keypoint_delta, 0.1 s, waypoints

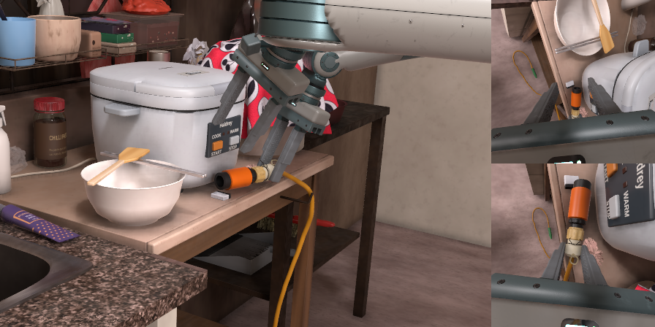R 70 429 1457, -37 93 -2, -64 -24 73, 32. L -6 301 1260, -40 85 33, -69 -52 50, 64. Camera 457, 1 27 96, 100 -5 0

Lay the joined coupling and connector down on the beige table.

R499504501479491523521507475 L497489490501502500501501498
